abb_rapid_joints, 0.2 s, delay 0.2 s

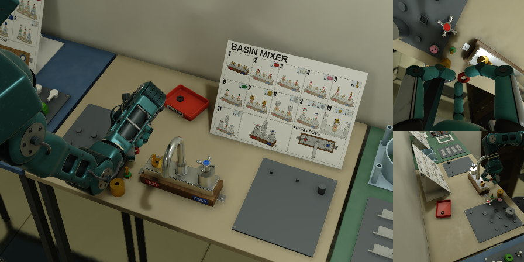R joints -5 24 75 41 -100 91, 499 108 128, 0 0 -100, 18 -98 0, 24, tips 0 -16 132, 19 11 137, -19 11 136. Torso joints 838. Base. Camera -328 -642 1383, 58 37 -73, 54 -84 0
MoveAbsJ [-5.0,23.9,74.6,40.6,-99.9,91.5], vmax, fine, tool0;
g_MoveTo 23.6;
Set_thumb [0.0,-15.8,132.4];
Set_index [19.1,11.0,136.6];
Set_middle [-19.4,11.2,136.4];
Set_torso [838.0];
Set_base [0.0,0.0,0.0];

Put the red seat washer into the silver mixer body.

MoveAbsJ [-3.3,25.9,72.2,40.6,-100.7,89.9], vmax, fine, tool0;
g_MoveTo 8.8;
Set_thumb [0.0,-16.3,132.8];
Set_index [8.3,5.1,129.8];
Set_middle [-9.4,5.2,129.5];
